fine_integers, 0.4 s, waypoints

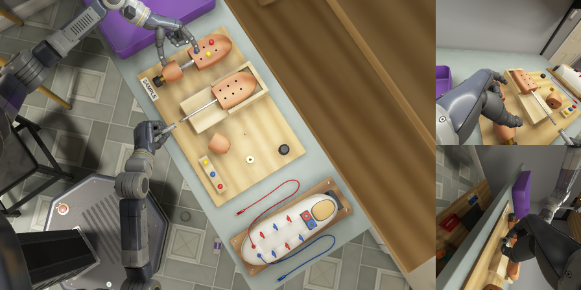R 440 93 69, 71 -3 -70, 5 100 1, 3, tips 16 34 124, 17 59 125, 6 45 62, -11 43 56, -22 42 51. L 599 239 132, -15 -80 -58, -98 18 0, 59, tips 15 3 124, 15 -97 125, 6 -44 74, -10 -40 66, -21 -39 60. Base. Camera 421 -196 1329, 10 13 -99, 83 -56 1
44033,9271,6882,586,23485,-144,332,1557,3381,12398,1655,5912,12529,619,4515,6228,-1052,4327,5627,-2189,4168,5083,59854,23868,13229,14682,-17658,7642,5909,1505,348,12436,1538,-9733,12512,607,-4388,7397,-987,-4024,6609,-2148,-3892,5983,0,0,0

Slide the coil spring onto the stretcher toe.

44139,9346,6613,558,23409,-187,0,1721,4981,11810,1874,4298,11928,617,4518,6221,-1073,4353,5618,-2122,4109,5083,59861,23873,13218,14683,-17656,7640,5888,1521,336,12398,1556,-9711,12481,609,-4389,7407,-995,-4044,6609,-2105,-3905,5981,-2,-11,2
